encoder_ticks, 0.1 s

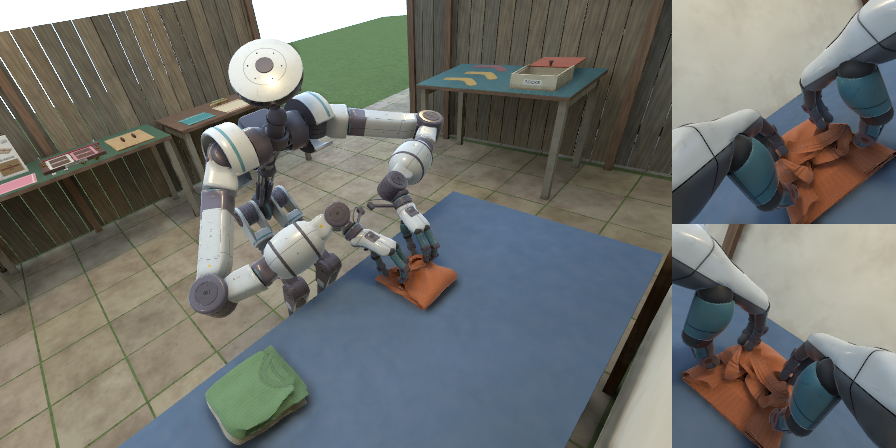R joints 77 40 -60 128 12 -82 65, 687 -46 52, 31 7 -95, 95 9 31, 51, tips 21 22 153, 30 93 154, 5 94 154. L joints 102 52 -88 127 19 -62 76, 700 76 53, 30 -12 -95, -91 25 -32, 51, tips 21 -22 153, 30 -94 154, 6 -93 154. Torso joints 371. Base. Camera 1247 -669 828, -66 51 -56, 68 72 -15
2920,2504,1361,3507,2182,1112,2788,51,21,22,153,30,93,154,5,94,154,3210,2640,1043,3491,2264,1343,2918,51,21,-22,153,30,-94,154,6,-93,154,371,0,0,2048

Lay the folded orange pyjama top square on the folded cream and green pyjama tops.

2927,2500,1366,3501,2206,1102,2781,50,21,22,153,29,94,154,5,94,154,3217,2637,1044,3487,2290,1342,2910,50,21,-22,153,30,-93,154,6,-93,154,370,0,0,2048
